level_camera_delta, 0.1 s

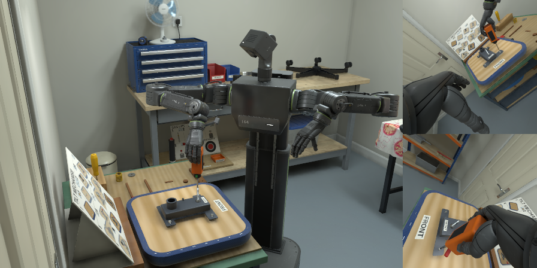R -21 635 1352, 0 100 0, -15 0 -99, 35, tips 14 13 104, 18 60 105, 4 61 105, -10 60 102, -23 55 91. L 366 559 1248, 0 100 0, 92 0 38, 81, tips 13 10 103, 18 -89 104, 3 -90 105, -11 -90 102, -24 -88 86. Base. Camera 890, 0 36 93, 100 1 0

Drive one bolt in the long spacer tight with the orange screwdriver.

R500506501500500500486t507555466i498464483m500482493r500492498l500500500 L500500500500500500500 B500500500
